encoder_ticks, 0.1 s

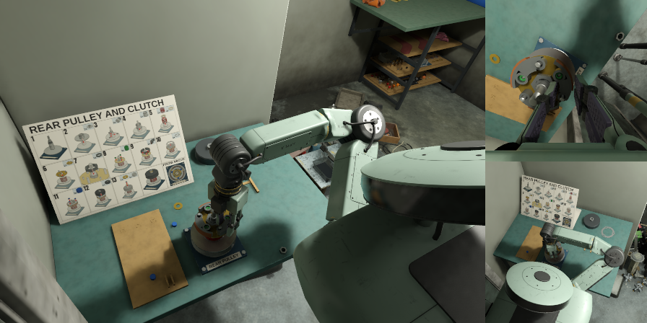R joints 48 116 -61 133 -52 91 154, 474 147 986, 0 0 -100, -88 -47 1, 29. Torso joints 611. Base. Camera 51 379 1699, 60 -37 -71, -46 -88 7
2590,3369,1350,3559,1459,3085,3801,29,611,0,0,2048

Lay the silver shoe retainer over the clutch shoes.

2592,3378,1371,3541,1479,3101,3794,29,612,0,0,2048
